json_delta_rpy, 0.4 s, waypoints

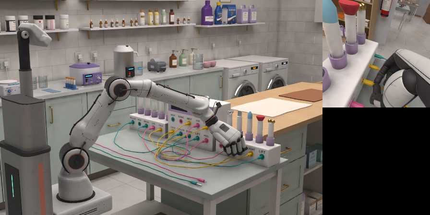R 717 -389 42, 39 1 -92, -1 -100 -2, 0, tips 24 59 155, 26 79 157, 9 62 103, -14 58 91, -30 56 82. Base. Camera -1010 -1598 746, 69 69 -22, 70 -71 0

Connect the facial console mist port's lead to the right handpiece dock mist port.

{"arm": {"position": {"x": 11.7, "y": 1.6, "z": 1.5}, "rotation": {"roll": -0.1, "pitch": -0.1, "yaw": 0.2}, "thumb": {"thumb_x": 2.0, "thumb_y": 9.0, "thumb_z": -5.0}, "index": {"index_x": 2.0, "index_y": -10.0, "index_z": -4.8}, "middle": {"middle_x": 0.0, "middle_y": -0.5, "middle_z": -6.8}, "ring": {"ring_x": 0.1, "ring_y": 1.0, "ring_z": -6.3}, "little": {"little_x": 1.1, "little_y": 1.4, "little_z": -5.3}}, "base": {"forward": -0.3, "left": 0.0, "turn_left": 0.0}}
